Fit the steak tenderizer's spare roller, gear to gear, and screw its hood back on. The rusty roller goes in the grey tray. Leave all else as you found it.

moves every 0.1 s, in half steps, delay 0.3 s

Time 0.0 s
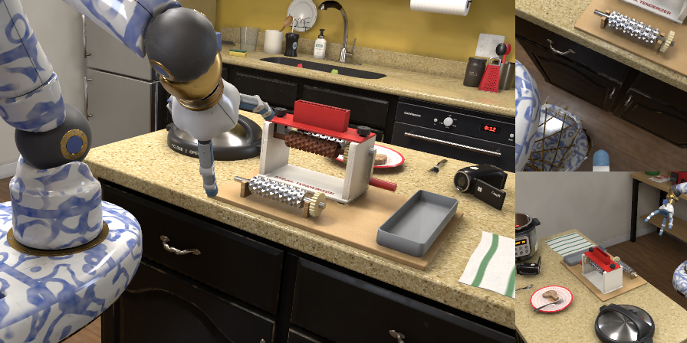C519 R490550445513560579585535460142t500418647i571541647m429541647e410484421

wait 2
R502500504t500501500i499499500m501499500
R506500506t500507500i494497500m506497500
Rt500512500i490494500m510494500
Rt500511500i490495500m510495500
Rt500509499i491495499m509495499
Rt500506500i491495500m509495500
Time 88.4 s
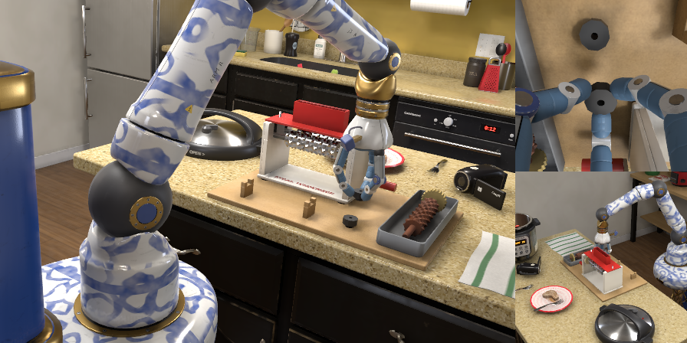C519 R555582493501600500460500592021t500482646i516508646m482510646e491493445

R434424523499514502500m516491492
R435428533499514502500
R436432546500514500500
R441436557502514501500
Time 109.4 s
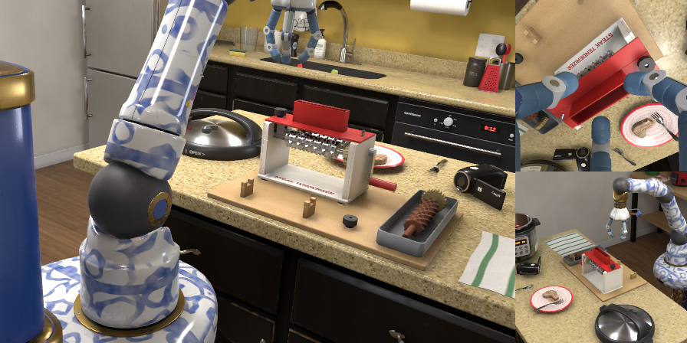C519 R518530522500600501515499599044t500470646i525515646m474515646e481493454

R532560416497476501500
R535566422497476501500
R541574431498476499500
R545578439500476500500
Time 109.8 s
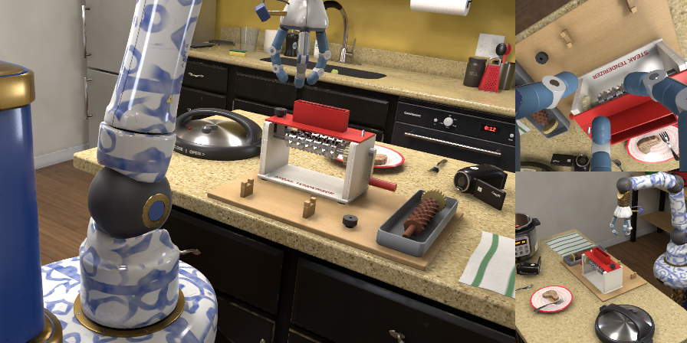C519 R524540502500600501496499600044t500470646i525515646m474515646e474487438

R549582451500476500500
R554584459498474499500
R555586467498474499500
R557588476498476499500
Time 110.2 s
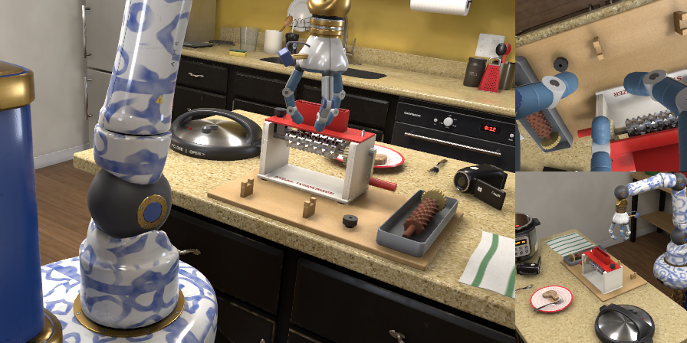C519 R533557489499600501478499598044t500470646i525515646m474515646e474486434

R556586484500478500500
R553582492500478500500
R540570498499484497500
R525552502499492497500
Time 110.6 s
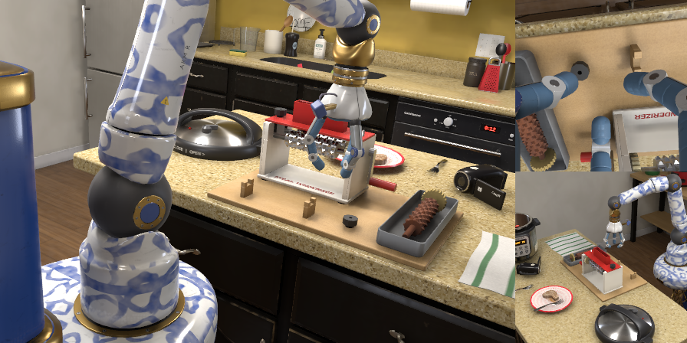C519 R545576483499600500461500592044t500470646i525515646m474515646e482488439

R509526504
R503508502
hold
hold
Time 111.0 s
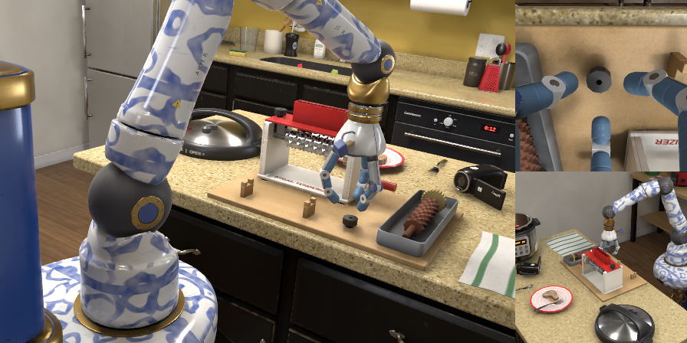C519 R551587483500600500454500589044t500470646i525515646m474515646e489491443

R502516501t500499500
R503530502t500507498i491494497m510494497
R503532502t500501500i499499500m502499500
R502528501t500505499i493495498m508496498
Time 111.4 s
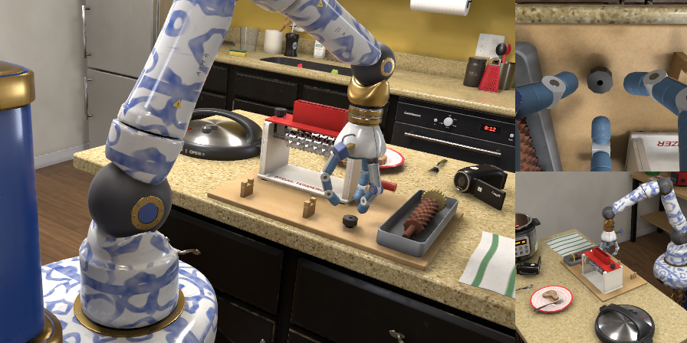C519 R552589483500600500454500589044t500470646i525515646m474515646e489492443

R500522500t500515495i482490491m518490491
R500516500t500499501i503501501m497502501
R500508500
Rt500491503i512507505m487507505
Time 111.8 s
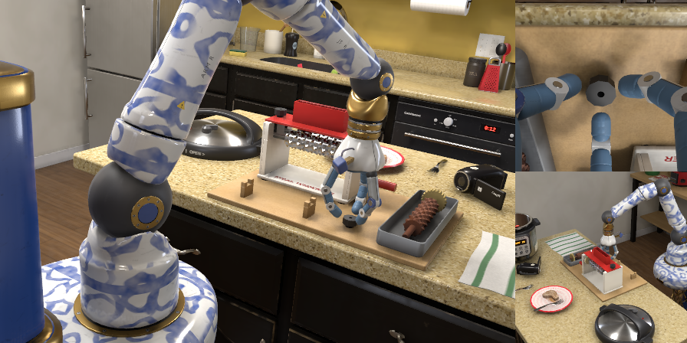C519 R552595483500600500454500589025t500477644i517510643m483510644e492493445

Rm493504503
Rt500499501i502501501m498501501
Rt500501500
R499500497t500501500
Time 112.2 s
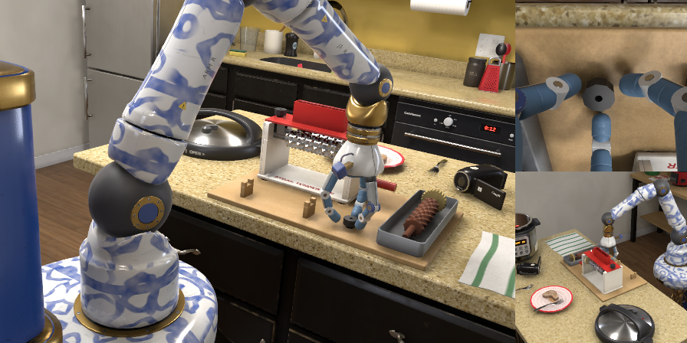C519 R552596483500600500454500589041t500471646i524514646m475514647e492493445

R501500496
R501500496
hold
hold
hold
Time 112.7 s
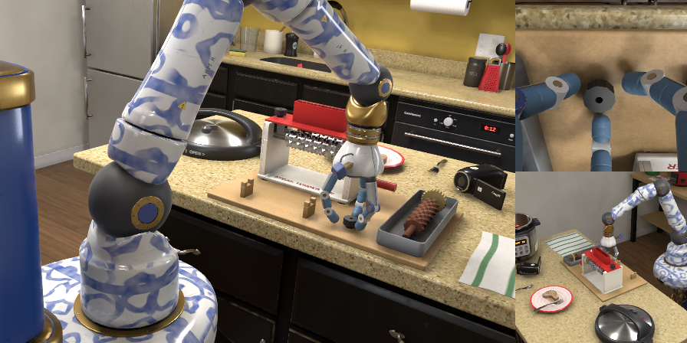C519 R552596483500600500454500589041t500472647i525514647m475515647e492493445

Rt500505500i495498500m505497500
hold
Rt500505500i495497500m505497500
Rt500505500i495497500m506497500
Rt500505500i495497500m505497500
Rt500505500i495497500m506497500
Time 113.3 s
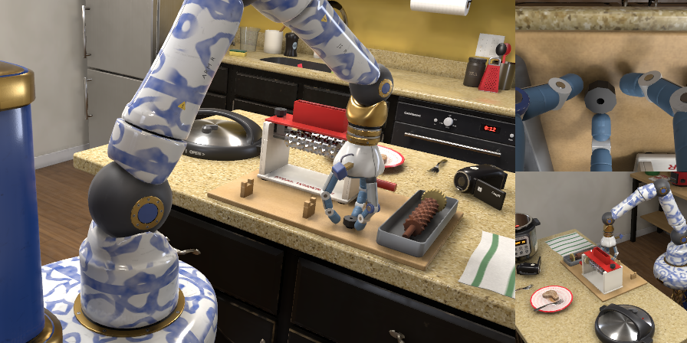C519 R552596483500600500454500589033t500476647i521512647m479512647e492493445

Rt500501500i498499500m502499499
Rt500505498i493496497m507495496
Rt500510495i487493493m513492492
Rt500514493i483490490m517489490
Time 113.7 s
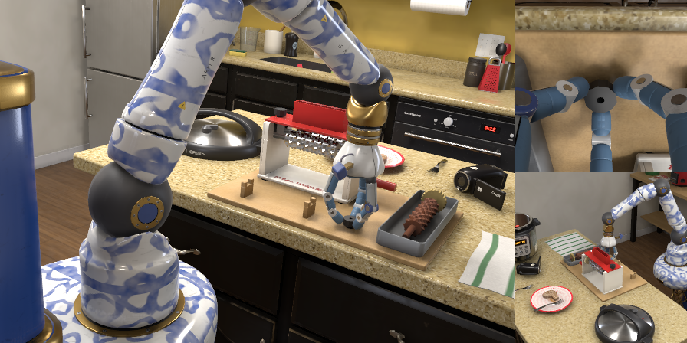C519 R552596483500600500454500589024t500480647i517510647m483510648e492493445

Rm517490491
Rm516490491
hold
hold
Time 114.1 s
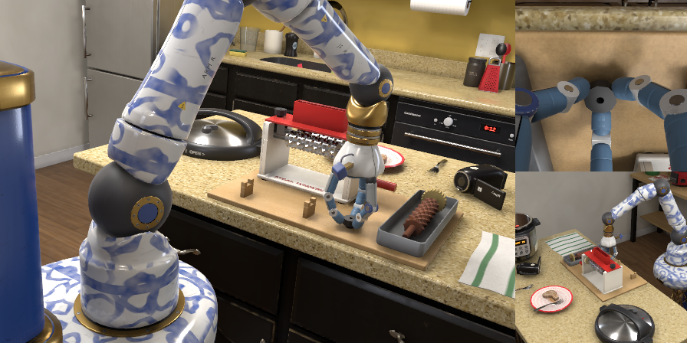C519 R552596483500600500454500589021t500481646i516510646m484509646e492493445

R500480500503496499500
R498458499503492499500
R496436499500486500500
R495420504499482502500
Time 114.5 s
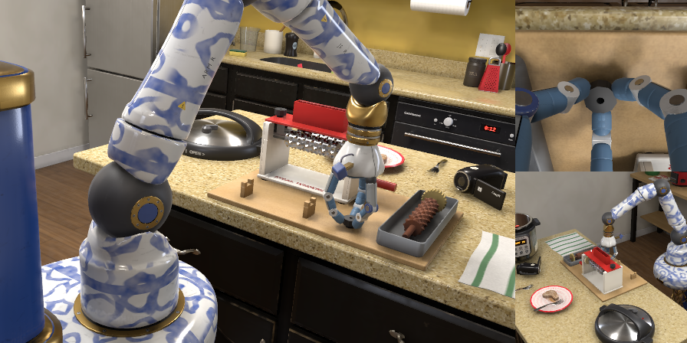C519 R552595483500600500453500588021t500481646i516510646m484510646e491493444

R494408513500478500500
R493402522500476500500
R496408538500476500500
R503416557499476502500
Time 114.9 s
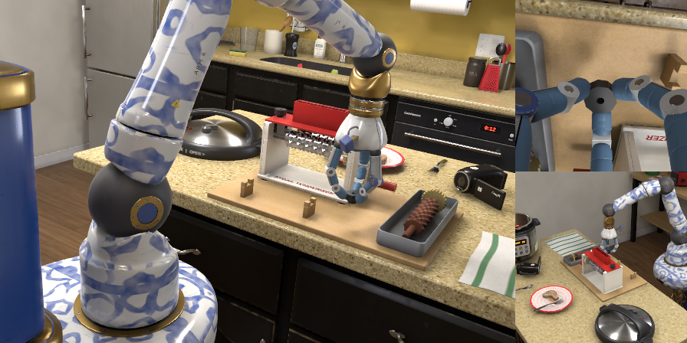C519 R551578484500600501442499582021t500481646i516509646m484510646e486490441

R512430575499476502500
R519444587500476500500
R525462593500476500500
R531474595500476500500
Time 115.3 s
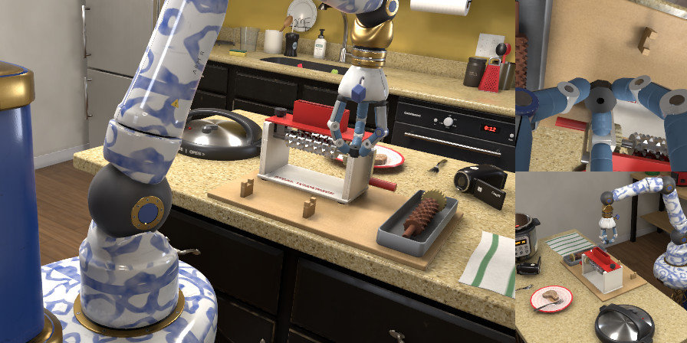C519 R551560495500600501428500570021t500481646i516509646m484510646e488491444

R531490588500480500500
R526502573503484499500
R517516550503490499500i485489491m515489492
R512522529
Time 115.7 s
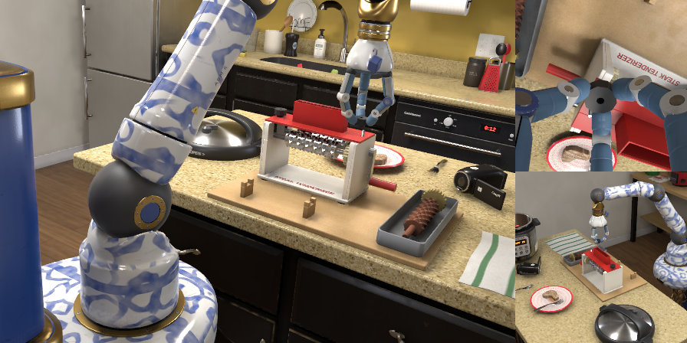C519 R557554514500600500418500557021t500481646i516509646m484510646e499501457

R507516514
hold
hold
hold
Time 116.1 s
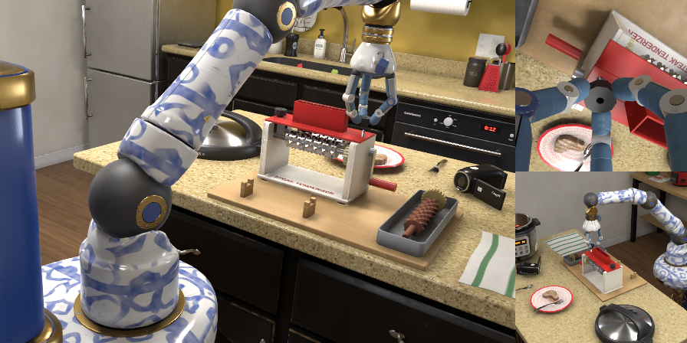C519 R560557521500600501415499553021t500481646i516509646m484509647e504507463

R500500500498500499500
R500502500495500497500
R499504502496500495500
R499508502
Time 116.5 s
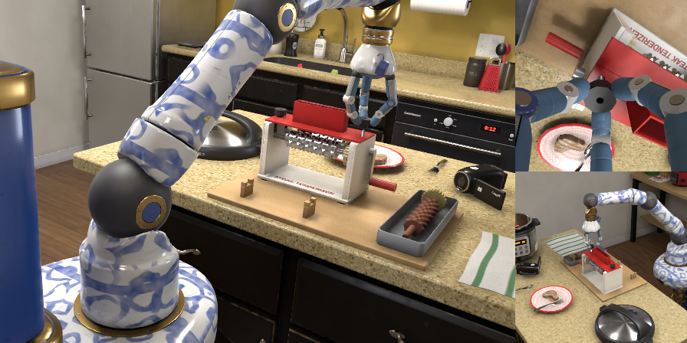C519 R560557521500600501415500553021t500481646i516509646m484509647e504507463

R498510499498500499500
R501512498
R500512500
R500512500
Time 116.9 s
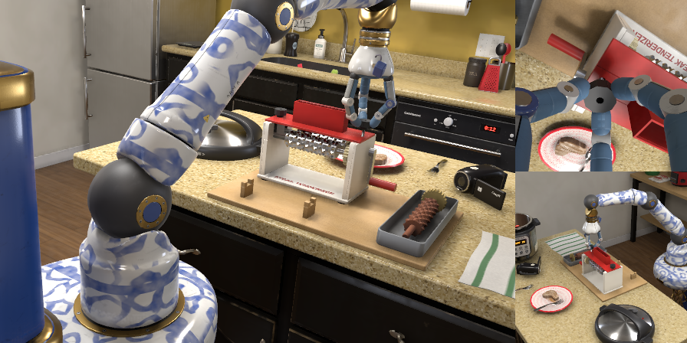C519 R560559521502600498415503553021t500481646i516509646m484509647e503507464

R498510499
hold
R501502498
Ri486490492
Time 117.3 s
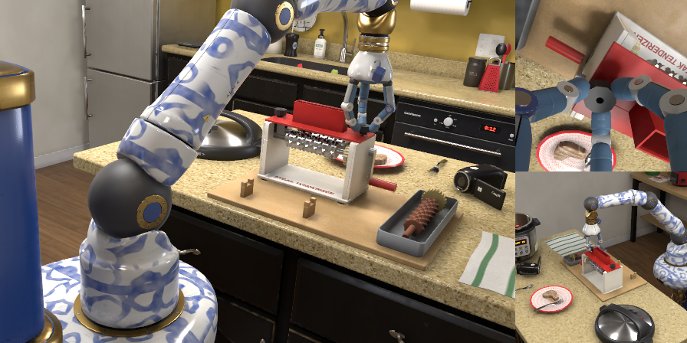C519 R560561521503600498415503553021t500481646i516509646m484509647e503506464

hold
Rt500511495i489492494m512491494
Rt500504498i496497498m505497498
Rt500499500i501500500m499500500
Rt500499500i501501500m499501500
Rt500498500i501501500m499501500
Rt500498500i502501500m498501500
Rt500495500i505502500m495503500
Rt500496500i505502500m494503499
Ri504502500m496502499
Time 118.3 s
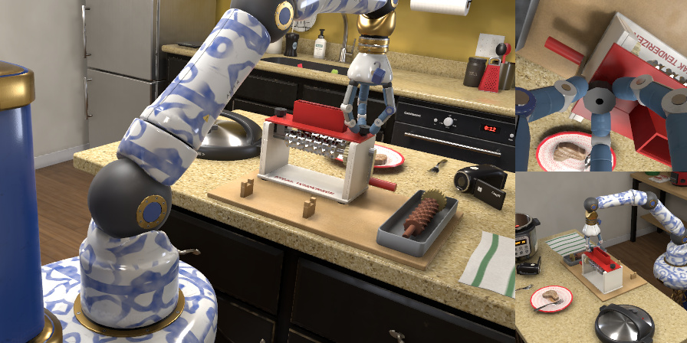C519 R560562521502600498415503553026t500478647i517510646m482510647e503506463

Rm499501500
hold
hold
R518498498502500504500
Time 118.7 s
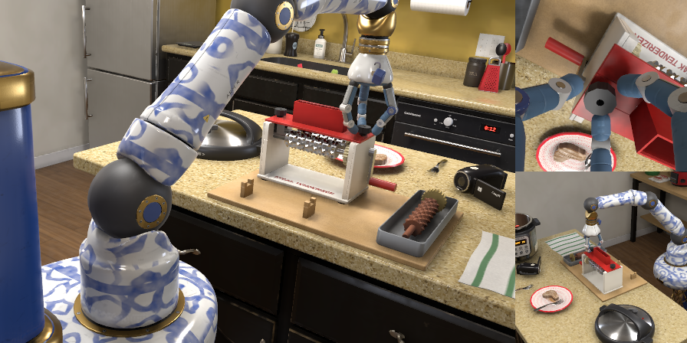C519 R560562521502600498415503553036t500474647i522512646m477513646e503506463

R533496501504500505500
R518498519
R489500534
R466502523i492499499
R455502496i490499498
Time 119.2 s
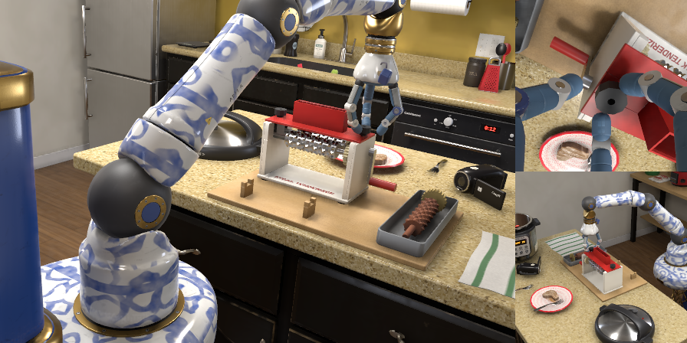C519 R564561521500600500415500553039t500474647i527515648m478513647e507511466

R464498464i495499499
R481498449i499500500
R513498456t500507498i501500500
R542500477t500503499
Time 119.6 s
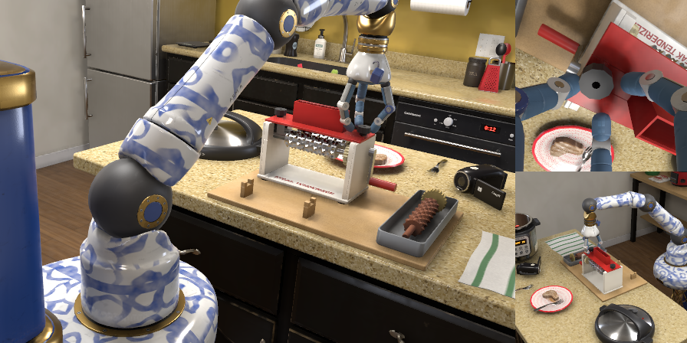C519 R558561523501600500415501553039t500468648i522513646m478513647e501505463

R550502507t500501500
R544502532t500499500m501492499
R516502544m503490498
R482502546m501495499
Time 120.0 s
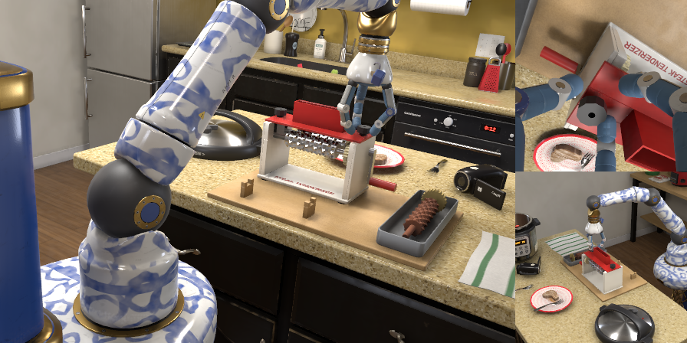C519 R560561517500600500415500553040t500475646i522513646m477524648e504506461

R460502528i493501499m500498500
R452502499i489503498
R466498465i494501499
R482498447t500505499i499500500
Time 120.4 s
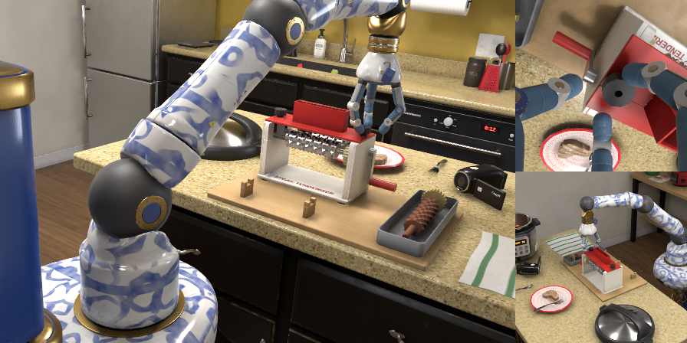C519 R562561525500600499415500553040t500474646i530512648m478513646e505510466

R513498456t500507499
R542500477t500503500
R550502507t500501500
R544502532t500499500m500490499
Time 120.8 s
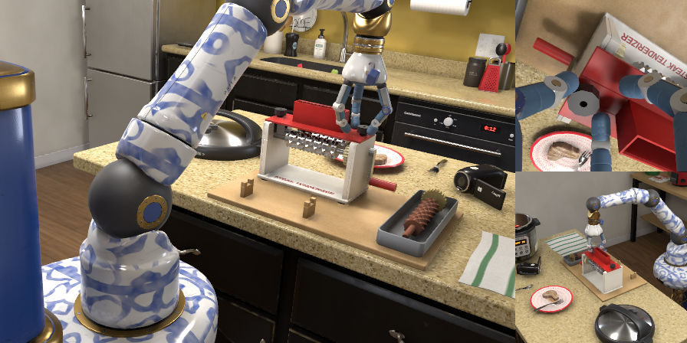C519 R556561518501600500415501553036t500473647i522513646m478513647e500502459

R516502544m502488498
R483500547m501496499
R461502527i493501499m500499500
R452502499i490500498m500501500
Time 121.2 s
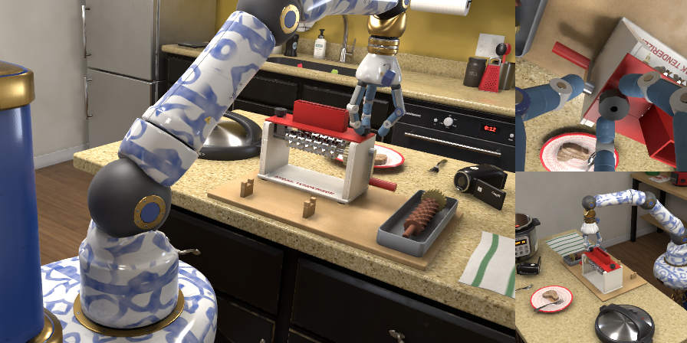C519 R565561521500600500415500553039t500475647i527513647m477514647e507511465

R463498466i493500499
R481498449i498501500
R513500458t500507498i500501500
R542500477t500503499
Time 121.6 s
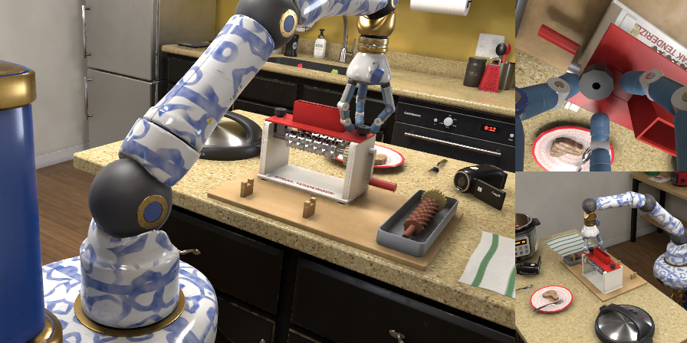C519 R558562523501600499415501553039t500468648i523512646m478512646e501505462

R550502507t500501500
R545502530t500499500
R516502544m502489499
R482500546m502496499
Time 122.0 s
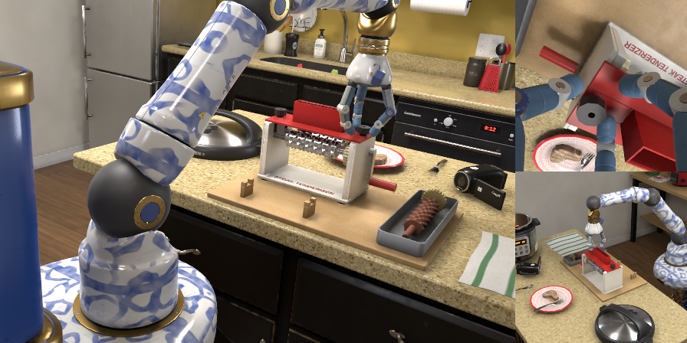C519 R560561517500600500415500553040t500475646i522513646m477524647e504506461

R460502528i493501499m501499500
R452502499i490500498m500501500
R464498467i494500499
R482498447i499501500
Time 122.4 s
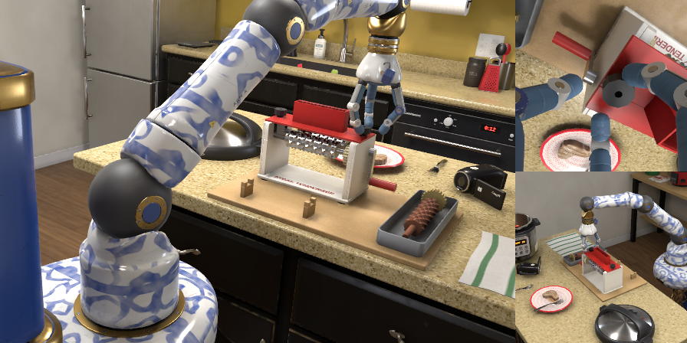C519 R562561525500600499415500553040t500474646i530512648m478512646e505510466

R513498456t500507499
R540500476
R549502509t500501500
R544502532t500499500m501490499
